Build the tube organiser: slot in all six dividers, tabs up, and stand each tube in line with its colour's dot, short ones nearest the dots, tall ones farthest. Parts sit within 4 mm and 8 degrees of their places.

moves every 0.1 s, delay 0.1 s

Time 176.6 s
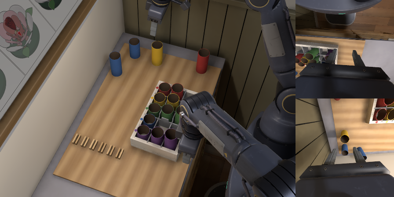C555 R499754507488599504467500406053e575678465 L528751379500600500465500406050e560662314

R460533515501500503500
R467532513
R475528510501500502500
R484522506
R493514502
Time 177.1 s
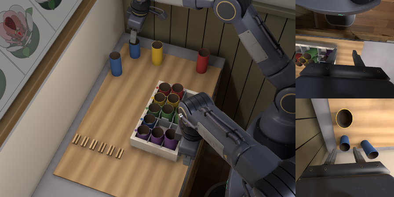C555 R485769512486599505467500406053e559693470 L528751379500600500466500406050e560662314

R498505500
hold
hold
R501499500
hold
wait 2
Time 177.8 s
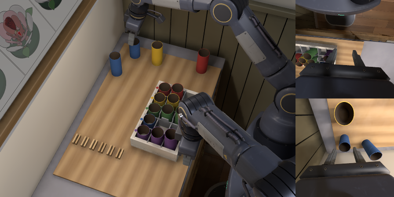C555 R484770513485599505467500406053e559694470 L528751379500600500466500406050e560662314

R502499500
hold
hold
hold
R500508499
R500516499
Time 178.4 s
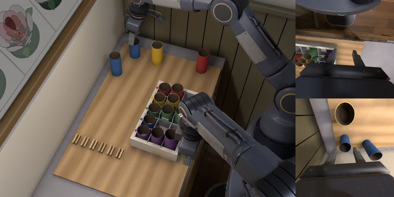C555 R485773513485599505467500406053e559694471 L528751379500600500466500406050e560662314

R501516499
R501511499
R501506499
hold
hold
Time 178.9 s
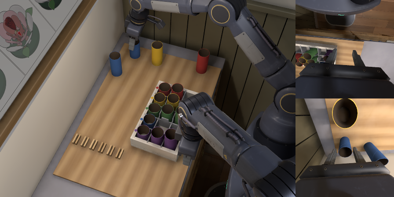C555 R485777513485599505467500406053e558696471 L528751379500600500466500406050e560662314

R501499499500500500483
hold
hold
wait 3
R501499500500500500493
hold
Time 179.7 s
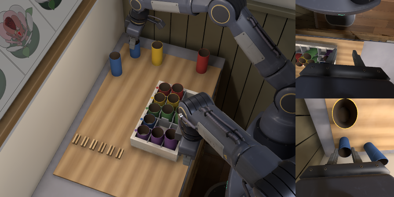C555 R485777513485599505467500406040e558696471 L528751379500600500466500406050e560662314

hold
hold
R502491492500498501500
R505482483500496501500
R509478468500492500500
R513481457500490499500
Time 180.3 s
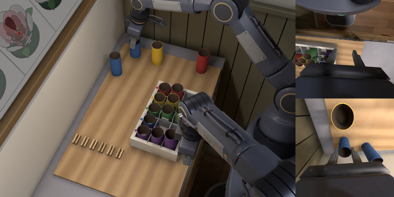C555 R486773508484599504471500404040e562689468 L528751379500600500466500406050e560662314

R514482449500488500500
R515484449500488500500
R515485449500488499500
R515484449500487499500
R514484448499487500500
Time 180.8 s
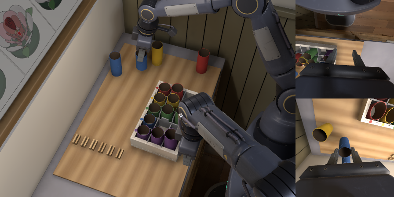C555 R493764482484599502493500400040e573675459 L528751379500600500466500406050e560662314

R515484447499487500500
R515484448500488499500
R515484447500487499500
R515485448500487500500
R515485448499487500500
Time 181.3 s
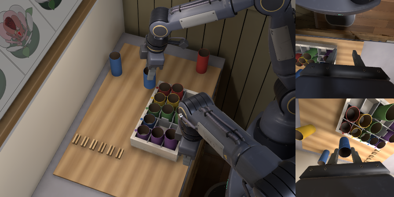C555 R501756454484599498517500401040e583668452 L528751379500600500466500406050e559662314

R515484448499488500500
R515485450500488500500
R514492452500488500500
R513500457500489499500
R509514470500493499500
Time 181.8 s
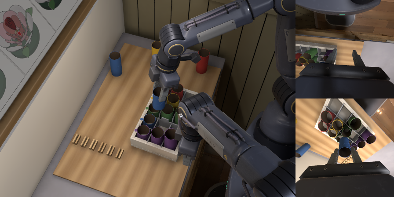C555 R508750427485599494539500408040e588665448 L528751379500600500466500406050e559662314

R506524483500496500500
R503523493
R502515497
R501506500
hold
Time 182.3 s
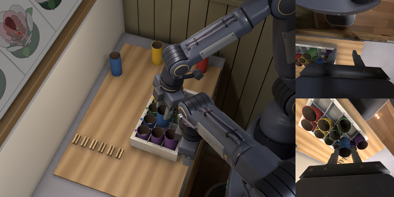C555 R510759420486599493544500410040e584665446 L528751379500600500466500406050e559662314

hold
hold
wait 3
R500500499499500500500
hold
R500501499499500500500
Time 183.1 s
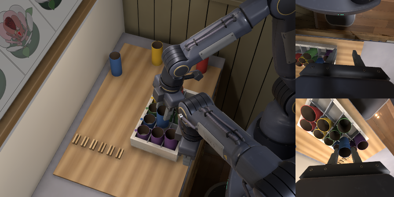C555 R510760420486599492543499410040e584666447 L528751379500600500466500406050e560662314

R500502499
R500504500
R501505500
R501505500
R501505500
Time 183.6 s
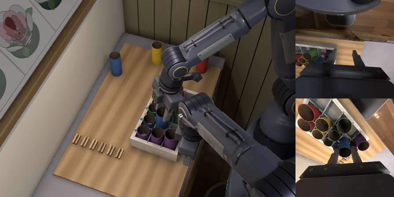C555 R509762420486599492544499410040e583666447 L528751379500600500466500406050e559662314

R501505500
R501505500
R501505500
R501505500
R501505500
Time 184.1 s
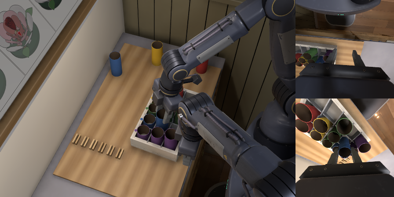C555 R509765420486599492544499410040e581667447 L528751379500600500466500406050e560662314

R501505500
R501505500
R501505500
R501505500
R501505500
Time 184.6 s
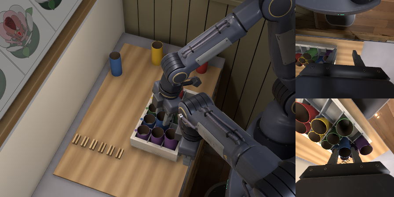C555 R509769420486599492544499410040e580667446 L528751379500600500466500406050e560662314

R501505500
R501505500
R501505500
R501505499
R501505499
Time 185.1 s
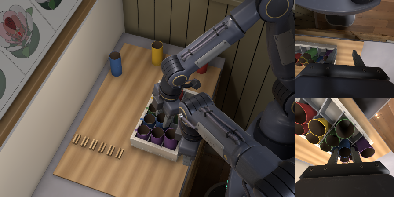C555 R509771420486599492544499410040e578668446 L528751379500600500466500406050e560662314

R501505500
R501505500
R501505500
R501503500500500500510
R501501500
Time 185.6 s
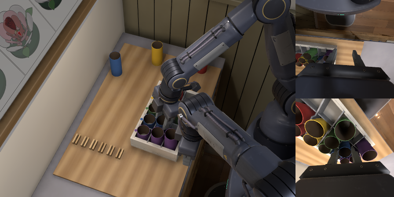C555 R509774421486599492543499410040e576669446 L528751379500600500466500406050e560662314

hold
hold
hold
hold
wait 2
R501490500
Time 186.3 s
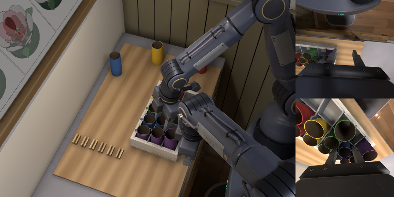C555 R510774421486599492544499410050e576669446 L528751379500600500466500406050e560662314

R501482502500500500503
R501483512500500499500
R500489524
R499494538501500498500
R499496547502500498500
